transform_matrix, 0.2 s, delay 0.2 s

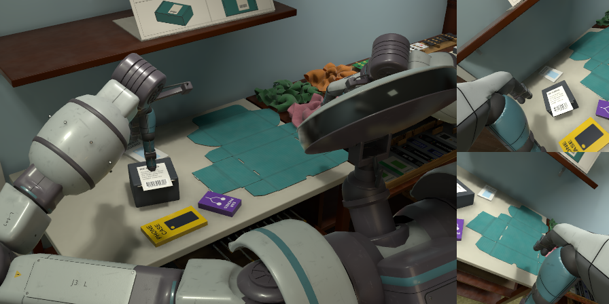R 597 -275 1019, 0 0 -100, 100 0 0, 119, tips 21 -14 152, 30 130 154, 6 130 155. L 695 218 1044, 0 0 -100, -100 0 0, 119, tips 22 14 152, 30 -130 154, 6 -130 154. Base. Camera -418 535 1732, 77 -37 -52, -45 -89 -2
right matrix: 0.000 1.000 0.000 0.597 1.000 0.000 -0.001 -0.275 -0.001 0.000 -1.000 1.019; gripper: 0.119; thumb: 0.021 -0.014 0.152; index: 0.030 0.130 0.154; middle: 0.006 0.130 0.155
left matrix: 0.000 -1.000 0.000 0.695 -1.000 0.000 -0.001 0.218 0.001 0.000 -1.000 1.044; gripper: 0.119; thumb: 0.022 0.014 0.152; index: 0.030 -0.130 0.154; middle: 0.006 -0.130 0.154
base: 0.000 0.000 0.000

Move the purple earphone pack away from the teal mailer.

right matrix: 0.000 1.000 0.001 0.597 1.000 0.000 0.001 -0.276 0.001 0.001 -1.000 1.019
left matrix: 0.000 -1.000 0.001 0.695 -1.000 0.000 0.000 0.216 0.000 -0.001 -1.000 1.045
base: -0.003 -0.031 0.016
